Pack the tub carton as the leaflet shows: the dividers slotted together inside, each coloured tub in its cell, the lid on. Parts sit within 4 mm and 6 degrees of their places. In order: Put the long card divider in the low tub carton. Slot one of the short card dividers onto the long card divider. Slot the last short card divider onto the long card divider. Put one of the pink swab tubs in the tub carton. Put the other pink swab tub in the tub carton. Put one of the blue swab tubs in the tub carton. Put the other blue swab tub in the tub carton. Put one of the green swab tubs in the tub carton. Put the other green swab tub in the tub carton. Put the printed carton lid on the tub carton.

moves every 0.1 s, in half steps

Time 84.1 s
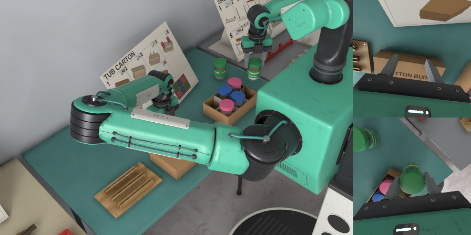C543 R565727562499600500600501507054e654652580 L474741489500600500570500571064e442651409

R473430433499504497500e456454501
R469444425498506499500e444458501
R466462421500506500500e434460501
R468482423500504500500e431466502
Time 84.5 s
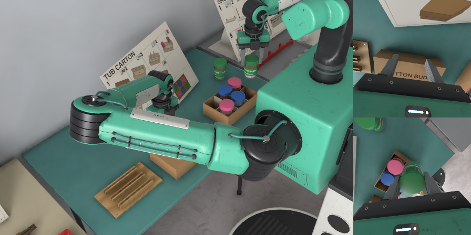C543 R558715547500600500600500504054e643643579 L474741489500600500570500571064e442651409

R478506444500504500500
R489526470
R498522489
R501508496
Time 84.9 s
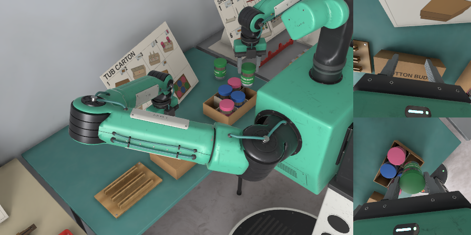C543 R555718539500600500600500502054e635641580 L474741489500600500570500571064e442651409

hold
hold
R501514498497502501500
R504532498
